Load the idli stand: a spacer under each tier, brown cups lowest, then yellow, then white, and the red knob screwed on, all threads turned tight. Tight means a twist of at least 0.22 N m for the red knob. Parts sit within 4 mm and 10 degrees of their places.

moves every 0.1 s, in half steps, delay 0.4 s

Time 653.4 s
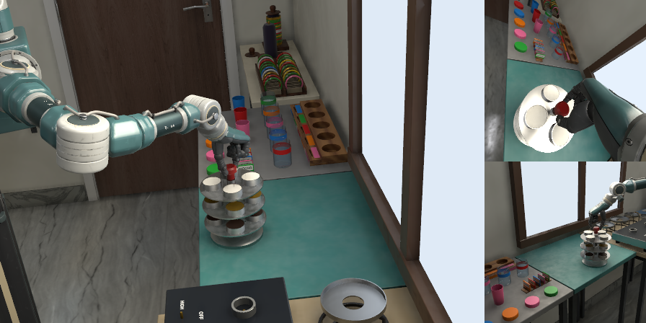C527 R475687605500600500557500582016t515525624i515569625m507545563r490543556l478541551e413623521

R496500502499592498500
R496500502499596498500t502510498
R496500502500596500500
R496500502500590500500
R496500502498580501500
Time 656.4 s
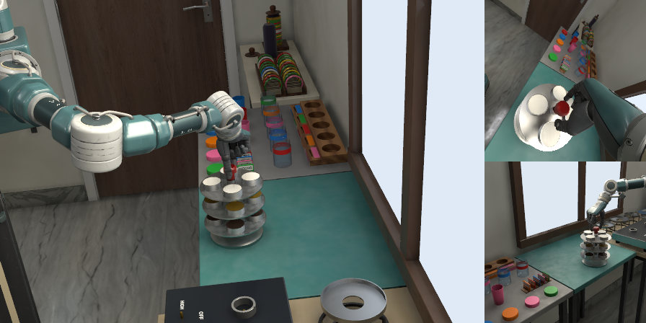C527 R475687605500600500499500600028t515517624i515577625m506544574r491540566l479539560e418626526

R496498500498406501500
R496498500497430499500t500505500i500495500e533496559
R497500499497462499500t500504500i500494500
R497498499497486499500t500504500
Rt500504500i500494500
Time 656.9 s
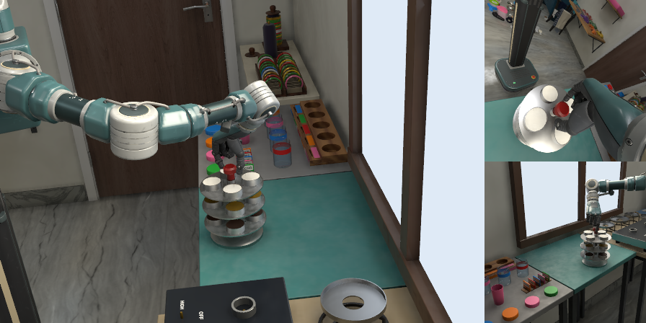C527 R475687605500600501418499558025t515519624i515574626m506544574r491540566l479539560e432629545

Rt500501499i500497499
Rt501505499i501493498m500500499r499500499l500500499
Rt501510498i502489497m500500497r500500497l501500497
Rt501511498i502488497r500500497
R498500501500506500500i502488497m500500497r500500497l501501497
R498500501501518497500t501511498m500500497r500500497l501500497
R498500501501534497500m500500497r500500497l500500498
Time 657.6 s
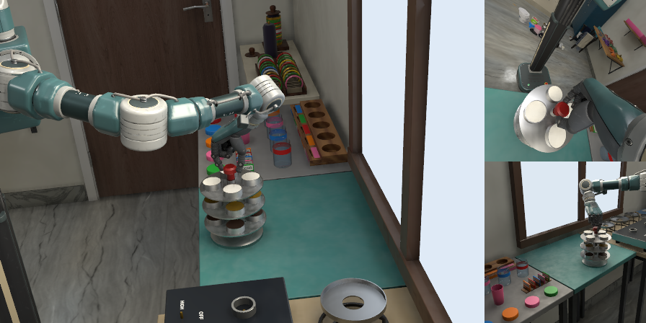C527 R475687605500600500407500537018t515523624i515569625m507544574r490540566l479539559e436629552

R498498501502546499500m500500497r500500497l500500498
R498500501500562500500
R498500501500576500500m500500497r500501498l500501498e465496442
R498500501500586500500
R498500501502592499500t503510498m500500497r500501498l500501498
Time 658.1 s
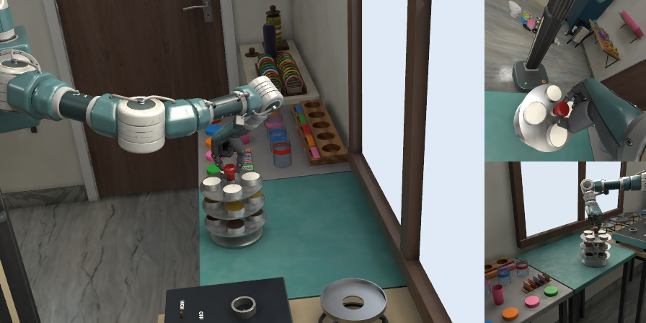C527 R475687605501600500412501547016t514525624i516568625m507544569r490540561l479539555e435629549

R498500501502596499500
R497500499502594499500m500501498r499501499l500501499
R496500500502576499500e457484453
R496500502502552499500
R496500502502536499500m500500499r500502499
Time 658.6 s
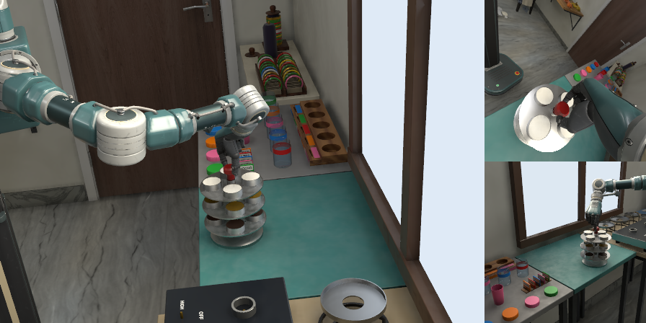C527 R475687605500600499458501591016t515525624i516568625m507544565r491541558l479540552e426628535

R496500502500530500500
R496500502500530500500t502507499i500492499
R498500501500530500500t502506499i500493499m500500501
R497500499500542500500t502507498i500492498
R497502499499558498500t502509498i501491498
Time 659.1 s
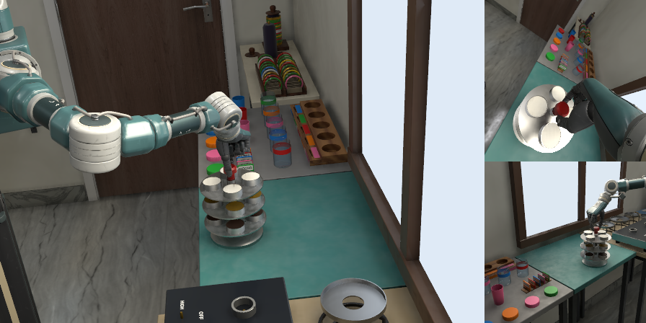C527 R475687605500600500515500599017t515525624i516568625m507545563r490542556l478541551e417626525

R496502500500572500500t502510498i501490498
R496500500500578500500i502489498m500500499
R496502500500580500500t502510498i502488497
R496502502500584500500
R496500502500592500500i501488497
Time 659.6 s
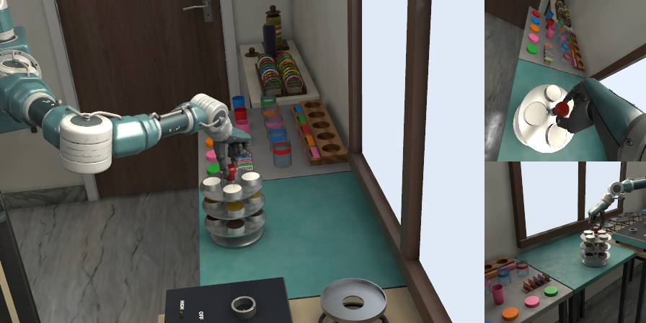C527 R475687605500600500547500588017t516524624i515568625m507545563r490543556l478541551e414624522

R496500502500596500500
R496500502500596500500e547518546
R496500502500592500500
R496500502498584501500
R496500502498568501500
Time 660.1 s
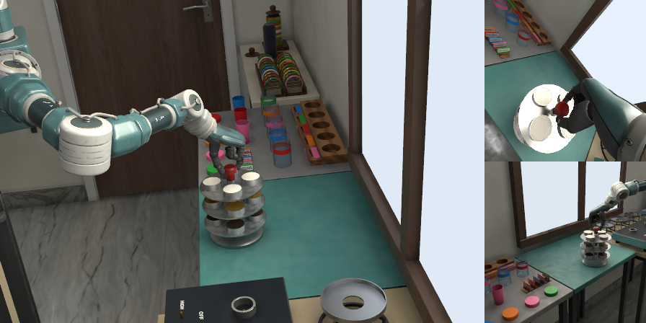C527 R475687605500600500593500537017t515525624i516568625m507545563r490543556l478541551e414626523

R496500502498550501500t502510498i501490498
R496498502498530501500t501504499i500495499
R496500502498514501500t500499500i500501500
hold
Rt500498500i500502500
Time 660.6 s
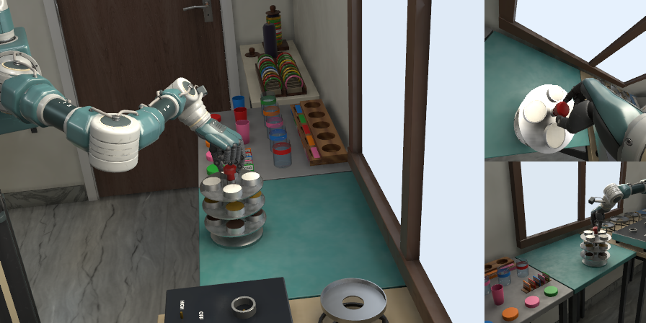C527 R475687605501600501594500465017t515524624i515568625m507545563r490543556l478541551e425631535

R496498500500484500500t500498500i500502500
R497498499500460500500t500496500i500504500
R497500499500430500500t500495500i500506500m500499505r500498504l500499502
R498500501500404500500m500499506r500499504l501498505e445470434
R498498501500394500500m500500506r500498507l500499504
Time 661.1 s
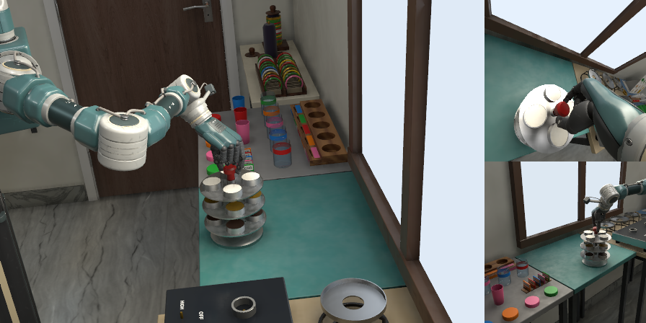C527 R475687605500600500588500453020t515523624i515570626m507545563r490543556l478541551e428632538

R498496501500396500500m500500506
R496498502500402500500m500500505r500500503l500500502
R499498503502412499500m500499504r500500502e477478478
R499498503502418499500r500500502
R499498503502422499500l500500502
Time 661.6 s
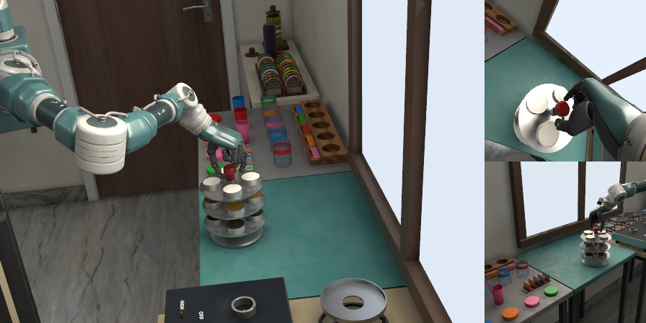C527 R475687605500600500599500512028t515518624i515577626m507544568r490541561l478540555e418627526

R498498501502422499500r500500502
R499496503502422499500r500500501
R497496504500418500500
R496498505500410500500
R497500504500402500500l501499501
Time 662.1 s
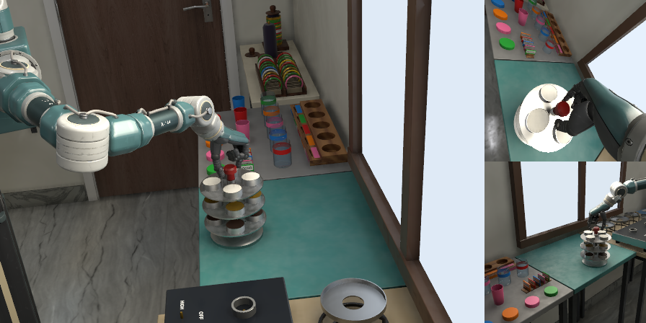C527 R475688605500600499564501577028t515517624i515577626m507543574r490540565l478540558e413623521

R497498504500392500500
R497498504500386500500
R495498503500384500500
R495498503499386498500t500503500i500496500e557508587
R496498500497400499500t500505500i500494500
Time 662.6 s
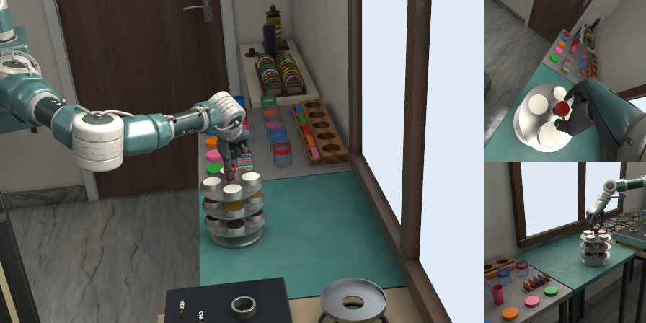C527 R475687605500600500496500600028t515517624i515577626m507543574r490540566l478539559e420626528

R497498499497422499500
R497500499497454499500t500504500i500494500
R497498499497480499500t500503500i500494500
Rt500503500i500494500
Rt500504500i500499499
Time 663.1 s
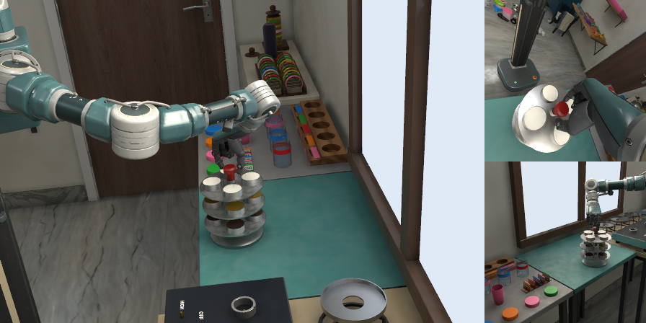C527 R475687606500600501417500555024t515519624i515574626m507543574r490540566l479539560e434629547

Rt501501500i501495499
Rt501505499i502491498m500500499r500500499l500500499
Rt501508498i502486497m500500497r500500497l500500497
R496498502500504500500t501510498i502485497l501500497
R497498499500514500500m500500497r500500497
R497498499500528500500t501510498i502487497m500500497r500500497l501501497e490498481
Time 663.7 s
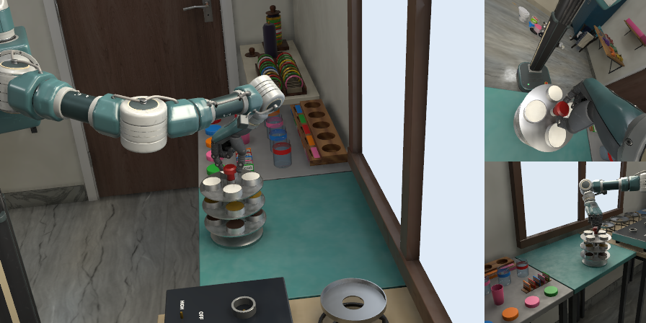C527 R475687605500600500407500537017t515524624i515570626m507543574r490540566l479539560e436630552

R497500499502542499500m500500497
R498500501502558499500m500500497r500500497l500500498
R497500499500574500500t503510498m500500497r500500497l500500498e468496444
R497500499500586500500
R497500499500592500500m500500497r500501497l500501498
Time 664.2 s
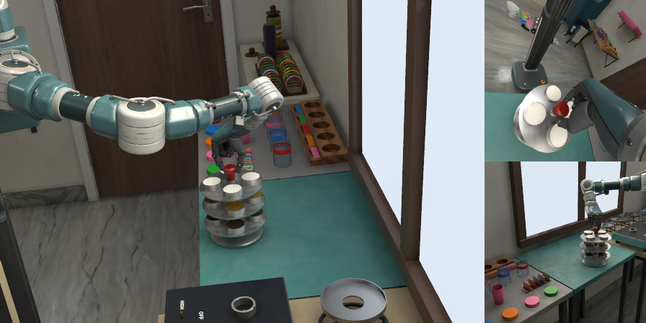C527 R475687605500600500412500548016t514524624i515568626m507543569r490540562l479539555e435630550

R497500499502596499500
R497500499502596499500
R497500499502596499500m500501499r499501499l500501499
R497500499500594500500e454474452
R495500498500592500500
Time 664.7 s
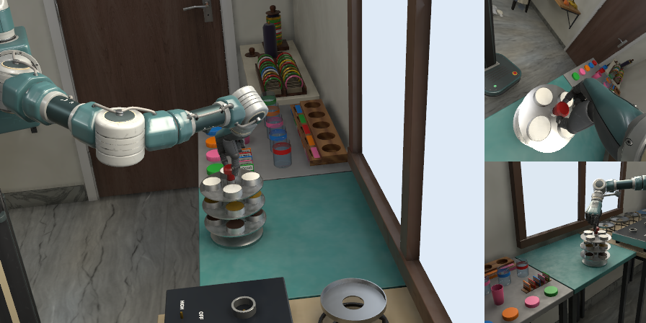C527 R475687605500600500461500592016t514524624i516568626m507543565r491541558l479540552e427629536

R495500498500586500500t503510498m500501499r500502499
R496502500500580500500
R494502501500578500500
R494500501500580500500
R494502501500584500500
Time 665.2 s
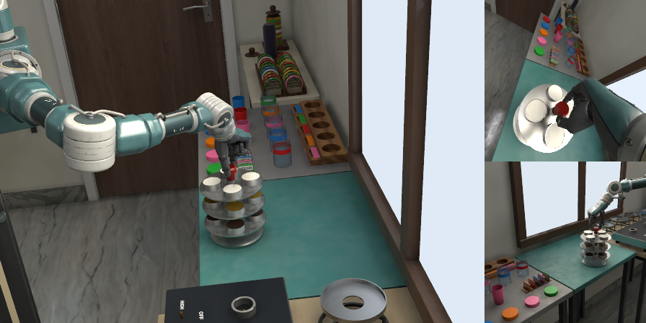C527 R475687605500600500538500592017t514524624i516568626m507544563r490542556l478541551e415624523

R494500501500590500500
R495500503499594498500
R495500503499596498500
R495500503499592498500
R495500503500586500500
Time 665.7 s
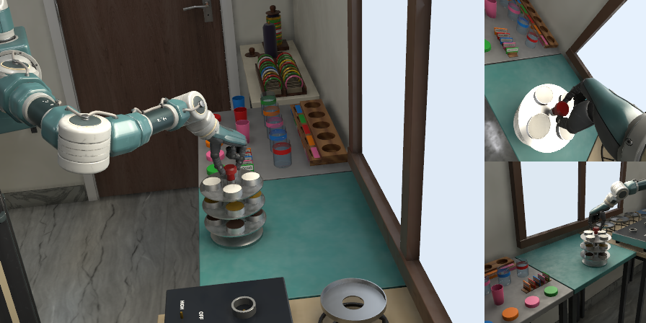C527 R475687605499600500588500547017t515524624i516568626m507545563r490543556l478541551e413624522

R495500503500572500500
R497498504500554500500
R496498502498534501500t501505499i500494499
R496500502498518501500t500501500i500501500
Rt500499500
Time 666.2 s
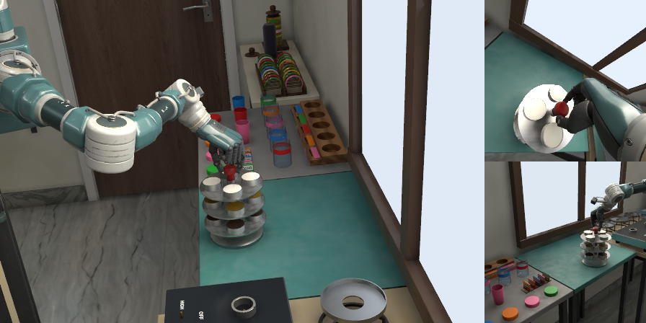C527 R475687605500600501596500472017t515524624i516568626m507545563r490543556l478541551e423629532

Rt500499500i500502500
R496498502500488500500t501498500i500502500
R496500502500464500500t501497500i500502500
R498500501500434500500t500493500i500507500m500499504r500498504l500500502
R498500501500408500500t500495500m500498507r500499503l500499503e448472435
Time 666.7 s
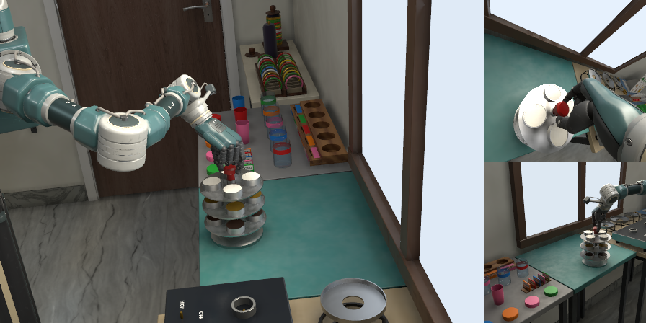C527 R475687605500600500588500452019t514523624i515570626m507545563r490543556l478541551e427632538

R498498501499396498500i500504499m499499508r500498507l501498506
R496496502501396497500m499500506r500500504
R496498502502400499500m500500505r500500504l500500503e458472459
R498498501503410501500m500500503r500500502l500500502
R499496503502418499500r500500502l500500502
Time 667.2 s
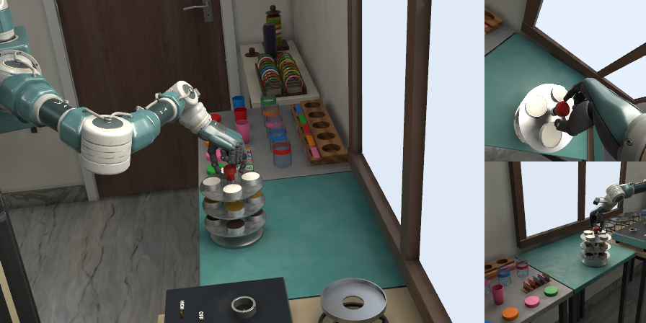C527 R475687605499600500600501499028t515517624i515577626m507543568r490542559l478541553e421629530

R499498503502422499500
R499498503502422499500r500499501
R498498501500422500500r500499501
R497498504500420500500
R497498504500412500500
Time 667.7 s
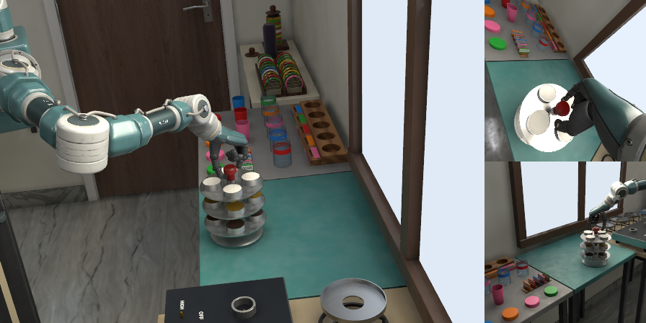C527 R475687605500600500571501570029t515516624i515577625m506543574r490541564l478539559e413624521

R497498504502402499500r500500501
R497498504502394499500
R495498503499388498500
R495498503499384498500e564512584
R496498502497382499500t500502500i500499500
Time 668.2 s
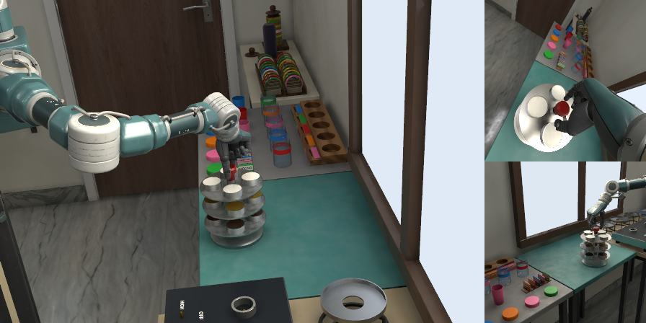C527 R475687605500600500509500600029t515516624i515577625m506543574r490541565l478539559e417625525

R496498502498396501500t500505500i500496500
R496498502497416499500
R497498499497448499500t500504500i500496500e522494543
R497498499497476499500t500504500i500496500
Rt500504500i500496500
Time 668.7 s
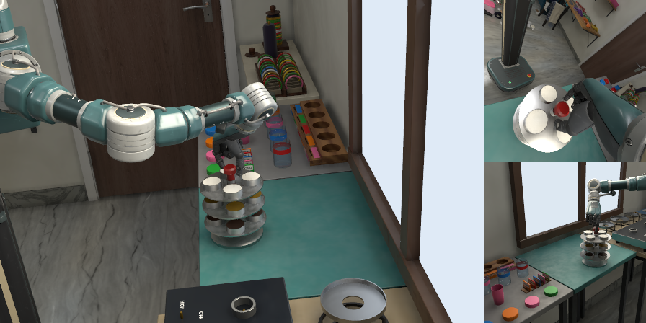C527 R475687605500600501423500564028t515517624i515576625m506543574r490541566l479539559e431629543

Rt500504500i500496500
Rt500504500i500496500
Rt500502500i500498500
Rt500506499i500494499m500500499r500500498l500500499
R496500502500502500500t501510497i501490497m500500497r500500497l501500497
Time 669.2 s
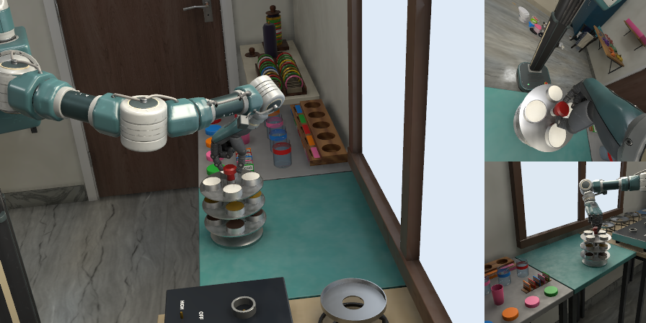C527 R475687605500600500407500537018t515524624i515571625m506543574r490541566l479539559e436629552

R496500502500512500500i501489497
R496500502500526500500t501512497i501488497m500500497r500500497
R496498502500540500500t501510498i501491498m500500497r500500497l500500498
R498498501500554500500t501506499i501495499m500500497l500500498
R498500501502570499500m500500497r500500497l500500498
R496500500502582499500t501506499m500500497r500501498l500501498e462494436
R496500500502590499500i500495499m500501498
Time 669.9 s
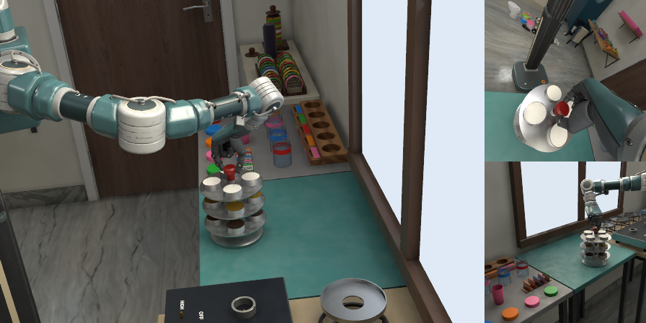C527 R475687605500600500412500547016t515525624i515569625m506543570r490540563l479539556e436629550

R496500500500594500500t501507499i500493499
R496500500500594500500t502509499i500492499r499501499
R496500502500594500500t502510498i500491498m500500499r499501498l500501499
R498500501502594499500t503511498i501490498m500500498
R496500500502590499500t503512497i502489497r500501498l500501498
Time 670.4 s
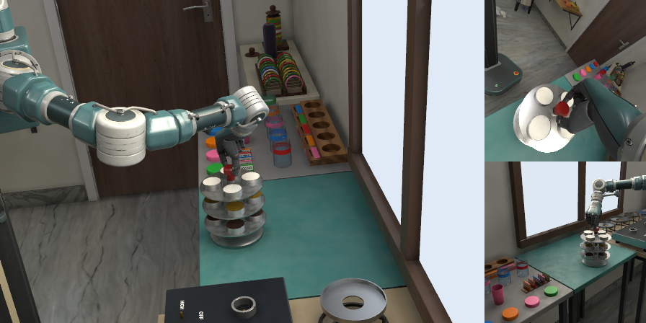C527 R475687605500600500459500591017t514525624i516569625m506544566r490541559l479540553e427628537

R496500500500584500500i502489498m500501498r500501498e468480469
R496502502500580500500
R496500502500578500500
R495502503500578500500
R496502502498582501500
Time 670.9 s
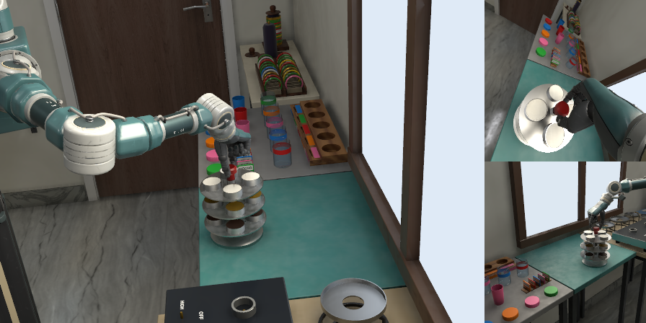C527 R475687605500600500536500593016t514525624i515569625m506544564r490542557l478542552e415625523

R496500502498588501500
R496500502500594500500
R496500502499598498500
R496500502497596499500
R497500504498588501500
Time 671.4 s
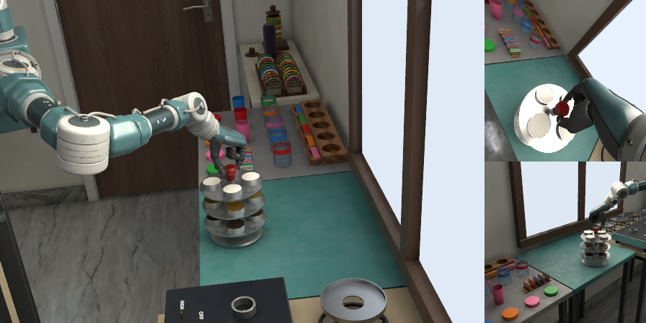C527 R475687605500600500587500550017t514525624i515569625m506545563r490543556l478542551e413624521

R498500501498574501500
R498500501498556501500e533510541
R498500501496540502500t502507499i500493499
R498498501496522502500t500501500i500499500
Rt500499500i500501500
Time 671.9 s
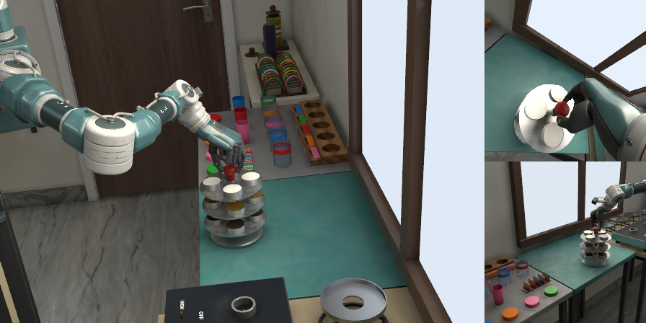C527 R475687605500600501597500475017t514525624i515569625m506545563r490543556l478542551e422630531

R498500501498502501500t500499500i500502500
R496500500500492500500t501498500
R496500502500470500500t501498500i501503500
R497500499500442500500t501494500i500505500m500499503r500499502l500499502
R497500499500412500500i500505500m500498507r500499504l500499503
